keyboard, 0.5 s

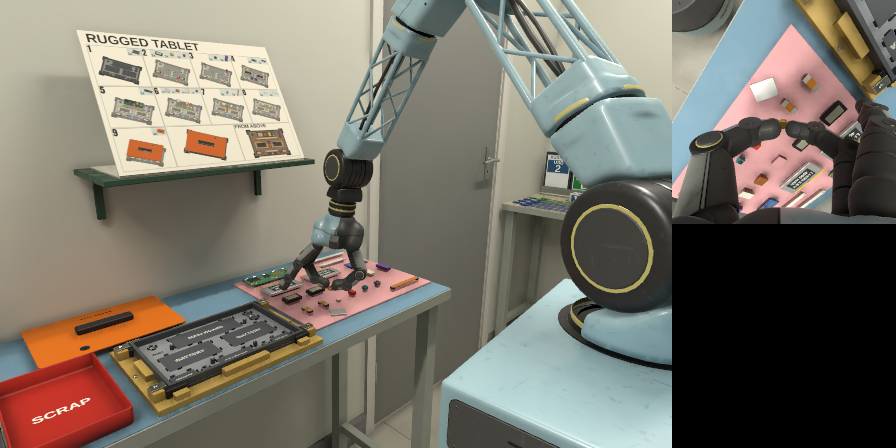R -15 407 980, -15 99 2, -98 -15 16, 4, tips 0 -16 158, 30 101 174, 0 12 160, -30 101 174. Base. Camera 461, 0 25 97, 100 0 0

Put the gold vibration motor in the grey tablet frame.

> a48 r5 s64 k2 e26 l2 x4 index 0 -2 1 middle 0 0 1 ring 0 -2 1
